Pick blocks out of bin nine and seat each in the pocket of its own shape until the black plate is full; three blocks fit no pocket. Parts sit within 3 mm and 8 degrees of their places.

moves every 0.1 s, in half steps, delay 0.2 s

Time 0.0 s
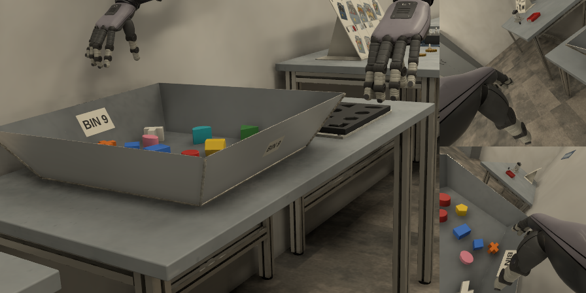C516 R437552648500600500442500418096t515488623i526605624m505606625r484606622l460602603e498488732 L567552506500600500558500582096t515512623i526395624m505394625r484394622l460398603e615498598

hold
B500503496
B501512485
B502523470
B504534456
B506544444
B507552434
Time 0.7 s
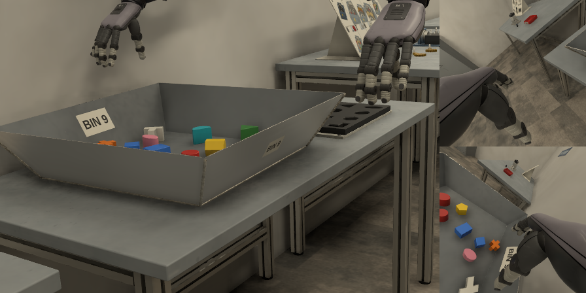C516 R442552652500600500436500423096t515488623i526605624m505606625r484606622l460602603e510488731 L561552500500600500564500577096t515512623i526395624m505394625r484394622l460398603e617498588

B507556429
B508558425
B508556427
B508553431
B506547439
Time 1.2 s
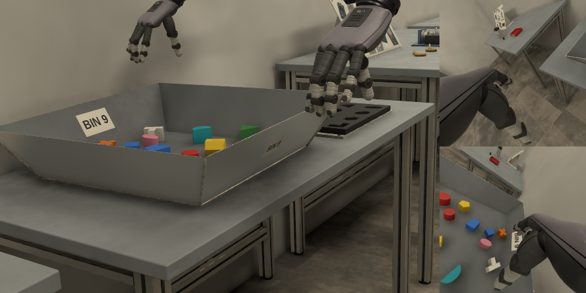C516 R462552660500600500420500440096t515488623i526605624m505606625r484606622l460602603e542488723 L542552485500600500580500560096t515512623i526395624m505394625r484394622l460398603e617498561

B505539449
B503529462
B502519475
B501508490
hold
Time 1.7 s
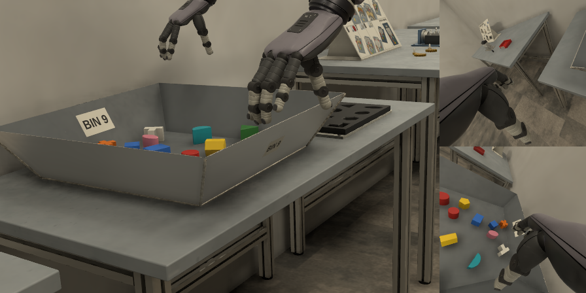C516 R479552663500600500410500457096t515488623i526605624m505606625r484606622l460602603e572488708 L523552475500600500590500543096t515512623i526395624m505394625r484394622l460398603e611498534

hold
hold
hold
hold
hold
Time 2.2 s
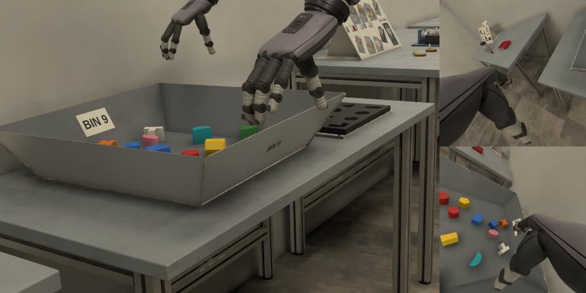C516 R480552663500600500409500458096t515488623i526605624m505606625r484606622l460602603e575488706 L522552475500600500591500542096t515512623i526395624m505394625r484394622l460398603e610498531

Rm500499500
Rm500485500r501492501l500499501
Rm500453485r503462496l504480506
Rm500445465r505438470l511449497
Ri500499500m500460454r504448450l512439470
Rm500484465r501475455l507461452
Rr500496475l502487464
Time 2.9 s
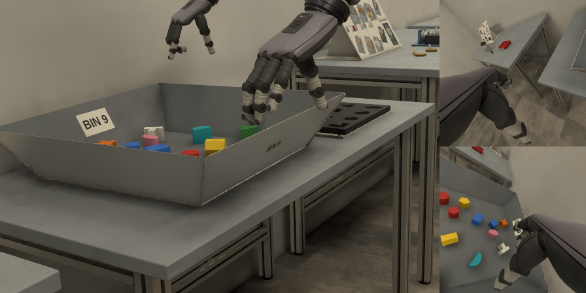C516 R480552663500600500409500458076t515488623i526605624m505552600r488551604l469562606e575488706 L522552475500600500591500542096t515512623i526395624m505394625r484394622l460398603e610498531

Ri500501500
Rr500500496l500500496
R503502490494492502500t500503501i499492501r500500498l500501497
R506504474482478503500t500507501i499488501
R510508459472466503500t500509501i499489500
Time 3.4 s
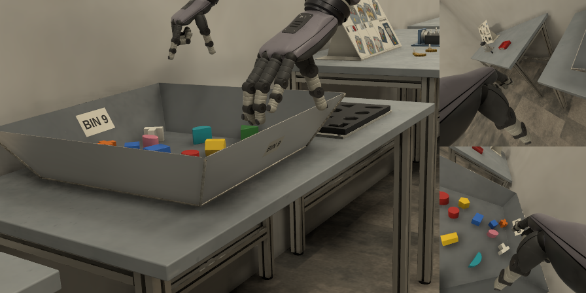C516 R480552663500600499410500457072t515488623i526605625m505544575r489540567l473537561e575488706 L522552475500600500591500542096t515512623i526395624m505394625r484394622l460398603e610498531

R511510447464456501500t500510500i499491500
R511510440460450496500t500510500i499491500
R510510439458448493500t500511500i500494500
R509510437459450490500t500506500i500495500
R508510435458448486500t500505500i500495500
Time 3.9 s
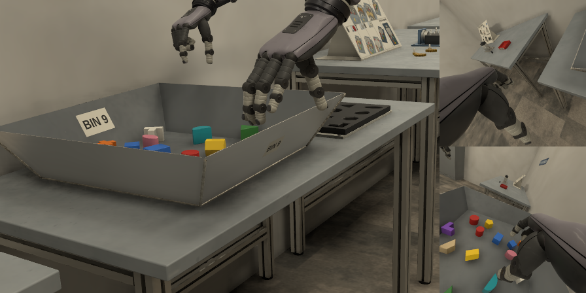C516 R484555648508595469434482427046t515504624i524586626m505544575r489540566l473537560e564486712 L522552475500600500591500542096t515512623i526395624m505394625r484394622l460398603e610498531

R507510434460448482500t500505500
R504508430462448481500
R505508435466452480500t500499500
R504506448474460481500t500504500i499493500m500500499r500500499l500500499
R503504466484472484500t500499500i500499500m500499500
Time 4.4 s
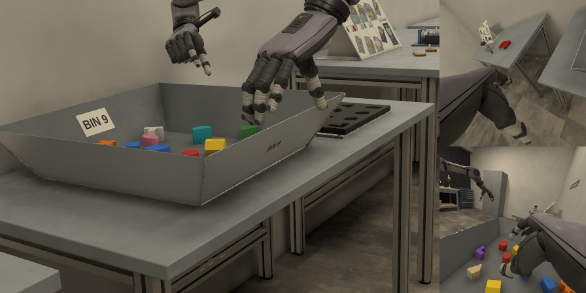C516 R487557631536579450463463415037t515511624i524581626m505544575r489540566l473537560e547493699 L522552475500600500591500542096t515512623i526395624m505394625r484394622l460398603e610498531

R501500484t500501500i500499500
Rt500501500i501504500
Rt500501500i500502500r500500501l500500501
hold
R500502500
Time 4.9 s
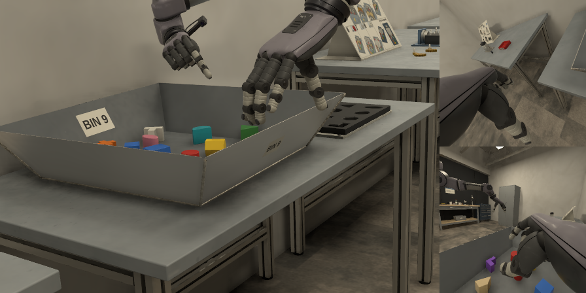C516 R488558625551570450474457413035t515512624i523580626m505543575r489540566l473537559e535496686 L522552475500600500591500542096t515512623i526395624m505394625r484394622l460398603e610498531

R500506500 L500498500
R500510500e499512498 Le503510498
R499516498e500520503 Le505520494
R500522500e501526502 Le507524493
R500528500e498528501 Le507526493
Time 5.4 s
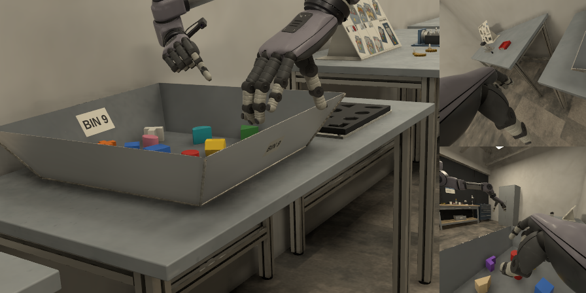C516 R488560625551570450474457413035t515512624i524580626m505543575r489540566l473537560e535498685 L522552475500600500591500542096t515512623i526395624m505394625r484394622l460398603e611500531

R500532500e500532500 Le506530491
R500534500e500536500 Le506532488
R500538500e500540500 Le506534488
R500542500e499542498 Le505536487
R500544500e499542498 Le506536484
